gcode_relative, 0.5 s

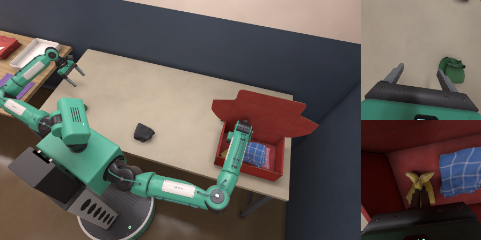R 557 -583 870, 0 1 -100, 26 -97 0, 4. L 415 465 949, 12 -49 -87, -96 -26 1, 90. Base. Camera -82 -613 2019, 46 28 -84, 53 -85 1

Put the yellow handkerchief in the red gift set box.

T1 G91 G1 X8.5 Y-10.1 Z-12.7 A0.0 B0.0 C0.0 S0.0
